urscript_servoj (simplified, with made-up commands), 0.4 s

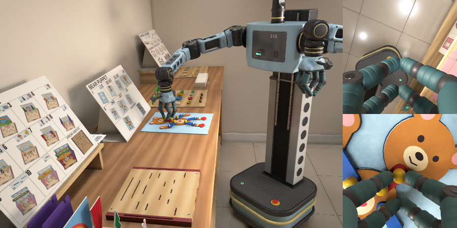R joints 79 31 -93 60 -93 79 -62, 583 -232 809, -3 0 -100, 2 -100 0, 11, tips 19 -14 131, 19 13 131, -19 6 130, -19 -7 130. L joints 94 92 -77 129 -80 103 14, 340 354 1004, 0 0 -100, 91 -41 0, 0, tips 19 6 130, 19 -7 131, -19 -8 130, -19 5 130. Torso joints 657. Base. Camera 1318 884 1343, -52 -77 -37, -81 58 -7
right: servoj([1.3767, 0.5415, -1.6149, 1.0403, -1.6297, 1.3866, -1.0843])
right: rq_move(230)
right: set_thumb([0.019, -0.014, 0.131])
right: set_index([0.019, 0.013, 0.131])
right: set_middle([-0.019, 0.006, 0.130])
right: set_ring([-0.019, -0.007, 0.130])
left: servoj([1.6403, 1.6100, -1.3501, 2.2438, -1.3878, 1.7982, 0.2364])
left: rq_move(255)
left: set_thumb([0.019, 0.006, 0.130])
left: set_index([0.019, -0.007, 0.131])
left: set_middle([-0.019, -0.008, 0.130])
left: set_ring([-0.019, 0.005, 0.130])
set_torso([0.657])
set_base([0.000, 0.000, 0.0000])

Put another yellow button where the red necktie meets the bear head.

right: servoj([1.3860, 0.5459, -1.6121, 1.0489, -1.6273, 1.3970, -1.0812])
right: rq_move(220)
right: set_thumb([0.019, -0.017, 0.131])
right: set_index([0.019, 0.016, 0.131])
right: set_middle([-0.019, 0.009, 0.131])
right: set_ring([-0.019, -0.010, 0.131])
left: set_thumb([0.019, 0.005, 0.130])
left: set_index([0.019, -0.003, 0.129])
left: set_middle([-0.019, -0.005, 0.129])
left: set_ring([-0.019, 0.002, 0.129])
